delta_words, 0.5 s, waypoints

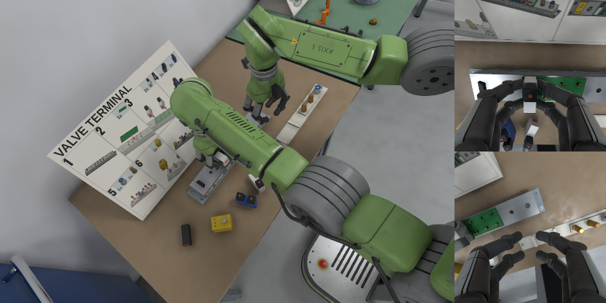R 5 582 436, 0 100 0, 84 0 55, 20, tips 18 -20 144, 18 17 144, -18 17 144, -18 -17 143. L -144 641 343, 0 100 1, 61 0 80, 13, tips 18 14 145, 18 -15 145, -18 -15 145, -18 14 145. Base. Camera 699, -16 86 48, 98 18 0

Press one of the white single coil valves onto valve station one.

R left 1 down 1 away 1 cw 1 open 12t500495503i500507503m500507503r500494503 L down 8 near 2 ccw 1 close 13t500474486i500537478m500537478r500464478 B500500500
